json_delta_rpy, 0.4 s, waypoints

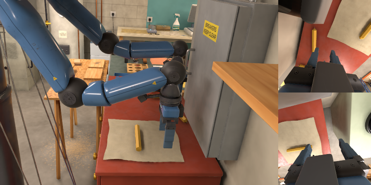R 571 -267 1064, 0 0 -100, 0 -100 0, 94. L 663 100 1052, -1 0 -100, -97 -23 1, 40. Base. Camera 417 -979 1530, 7 91 -40, 100 -5 6

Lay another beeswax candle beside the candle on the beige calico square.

{"right": {"position": {"x": -0.2, "y": 0.2, "z": 0.1}}, "left": {"position": {"x": 43.5, "y": 46.2, "z": 15.8}, "rotation": {"roll": 0.3, "pitch": -0.1, "yaw": 3.4}, "grip": 0.42}, "base": {"forward": -0.1, "left": 0.1, "turn_left": 0.0}}
